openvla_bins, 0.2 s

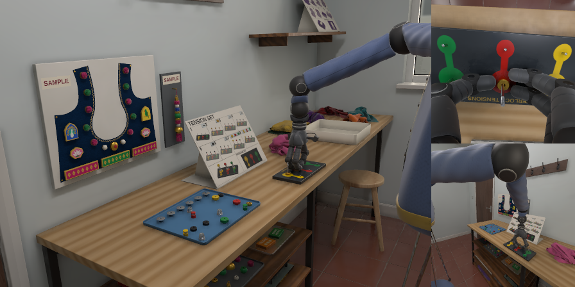R 364 107 1682, 4 96 27, -59 24 -77, 21, tips 0 -23 159, 15 17 160, -15 24 161. Camera 581, -4 -96 -26

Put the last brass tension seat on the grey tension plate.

128 128 128 128 128 128 38 128 128 128 128 128 128 128 128 128
